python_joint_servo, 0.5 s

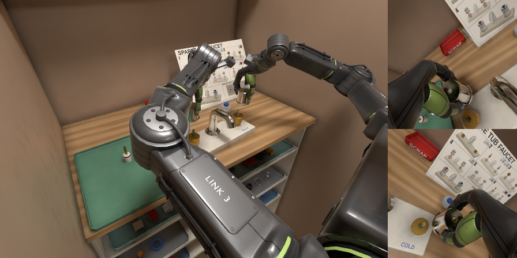R joints 94 59 -71 103 68 -90 51, 527 -312 148, -1 0 -100, 98 -21 -1, 44, tips 15 15 125, 24 74 125, 6 74 125, -10 41 57, -21 41 53. L joints 106 2 -89 67 74 -77 55, 582 -77 151, -1 1 -100, -98 20 1, 43, tips 15 -16 124, 24 -74 125, 6 -75 126, -10 -41 57, -21 -40 52. Torso joints 307. Base. Camera 111 354 505, 60 -56 -57, -69 -72 -1
right.servo_j([1.648, 1.038, -1.239, 1.796, 1.179, -1.567, 0.895])
right.gripper.move(0.044)
right.move_thumb(0.015, 0.015, 0.125)
right.move_index(0.024, 0.074, 0.125)
right.move_middle(0.006, 0.074, 0.125)
right.move_ring(-0.010, 0.041, 0.057)
right.move_little(-0.021, 0.041, 0.053)
left.servo_j([1.851, 0.043, -1.548, 1.163, 1.299, -1.341, 0.962])
left.gripper.move(0.043)
left.move_thumb(0.015, -0.016, 0.124)
left.move_index(0.024, -0.074, 0.125)
left.move_middle(0.006, -0.075, 0.126)
left.move_ring(-0.010, -0.041, 0.057)
left.move_little(-0.021, -0.040, 0.052)
torso.move(0.307)
base.move(0.000, 0.000, 0.000)

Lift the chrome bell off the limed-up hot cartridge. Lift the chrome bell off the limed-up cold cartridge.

right.servo_j([1.526, 1.081, -1.284, 1.756, 1.008, -1.536, 1.085])
right.gripper.move(0.029)
right.move_thumb(0.016, 0.037, 0.121)
right.move_index(0.023, 0.063, 0.123)
right.move_middle(0.006, 0.063, 0.122)
right.move_ring(-0.010, 0.042, 0.056)
right.move_little(-0.021, 0.042, 0.051)
left.servo_j([1.686, -0.196, -1.473, 0.614, 1.355, -1.111, 0.383])
left.gripper.move(0.029)
left.move_thumb(0.016, -0.037, 0.120)
left.move_index(0.023, -0.063, 0.124)
left.move_middle(0.006, -0.065, 0.123)
left.move_ring(-0.011, -0.042, 0.056)
left.move_little(-0.022, -0.042, 0.051)
